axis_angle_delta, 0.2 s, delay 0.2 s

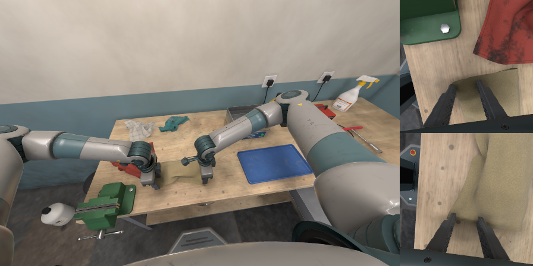R 415 -72 919, 0 0 -100, 100 0 0, 47. L 420 161 920, 0 0 -100, 100 0 0, 47. Base. Head -8 48. Camera 134 -10 1577, 66 -9 -75, -14 -99 0

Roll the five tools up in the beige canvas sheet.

right position: 0.0 0.0 -0.4; rotation: -0.20 0.72 -0.67 0.1
left position: 0.0 0.0 -0.3; rotation: 0.33 0.94 -0.13 0.2; gripper: 4.8
